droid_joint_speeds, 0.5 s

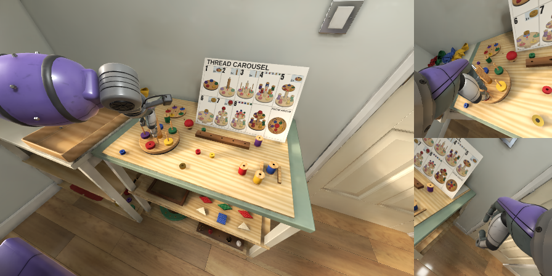R joints 101 71 -42 105 -102 83 -161, 534 -345 232, 0 0 -100, 99 17 0, 12, tips 17 28 106, 18 66 108, 6 43 74, -10 40 66. L joints 142 75 -110 130 56 -87 93, 472 320 128, 0 0 -100, -80 -59 0, 0, tips 15 -34 124, 17 -51 126, 7 -44 71, -10 -40 63. Torso joints 331. Base. Head 20 43. Camera 190 28 436, 69 24 -68, 33 -94 0

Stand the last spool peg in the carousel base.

[0.00, 0.00, 0.00, 0.00, 0.00, 0.00, 0.00, 0.87, 0.000, 0.000, 0.000, 0.000, 0.000, 0.000, 0.000, 0.000, 0.000, 0.000, 0.000, 0.000, -0.12, 0.10, -0.01, -0.19, -0.09, 0.04, 0.02, 1.00, 0.000, 0.000, 0.000, 0.000, 0.000, 0.000, 0.000, 0.000, 0.000, 0.000, 0.000, 0.000, 0.000, 0.000, 0.000, 0.000, 0.00, 0.00]
